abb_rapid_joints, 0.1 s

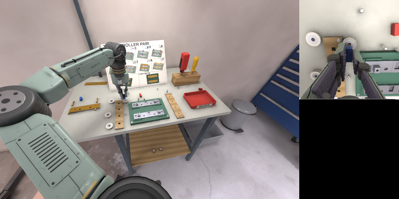R joints -44 109 87 92 -109 -92 -41, 758 -37 67, 1 1 -100, -13 -99 -1, 11. Torso joints 600. Base. Head -18 43. Camera 235 -25 486, 70 -23 -68, -31 -95 0
MoveAbsJ [-43.9,109.0,87.1,91.9,-108.6,-92.2,-41.2], vmax, fine, tool0;
g_MoveTo 11.1;
Set_torso [600.4];
Set_base [0.0,0.0,0.0];
Set_head [-17.9,42.5];

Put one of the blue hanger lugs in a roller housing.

MoveAbsJ [-41.0,109.9,86.4,96.1,-110.2,-91.1,-49.4], vmax, fine, tool0;
g_MoveTo 0.0;
